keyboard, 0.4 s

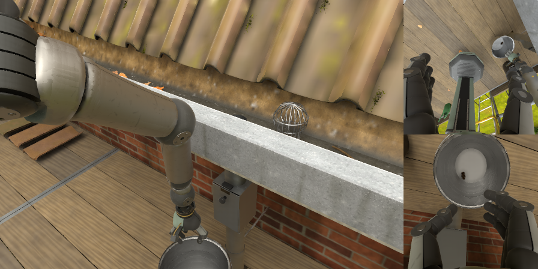R -89 913 700, 3 100 8, -93 0 36, 45, tips 0 -32 145, 23 30 146, 0 30 146, -23 30 146. L -511 266 810, 0 100 0, 100 0 9, 126, tips 0 76 145, 23 -74 147, 0 -74 147, -23 -74 147. Camera 1352, -3 57 82, 100 6 0

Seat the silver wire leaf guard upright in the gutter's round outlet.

R> d11 r51 s10 i1 e1 z26 thumb 0 -14 0 index 0 15 0 middle 0 14 0 ring 0 15 0
